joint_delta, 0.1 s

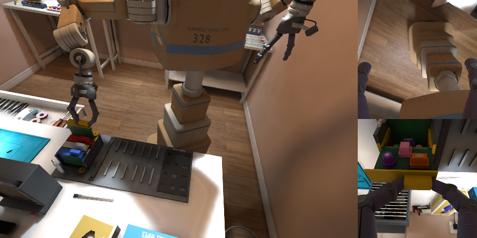R joints 100 137 -118 134 -50 -31 16, 158 -564 178, 41 -25 -88, 53 85 0, 32, tips 0 -24 145, 0 25 146. L joints 143 19 -103 119 -69 45 -78, 281 144 438, 0 0 -100, 0 -100 0, 126, tips 0 75 146, 0 -74 147. Torso joints 571. Base. Camera 682 -431 689, -61 33 -72, 38 92 11

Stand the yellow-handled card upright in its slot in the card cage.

R498487405459616481426485t500515495i500477492 L499500500501501499501500 B500500500
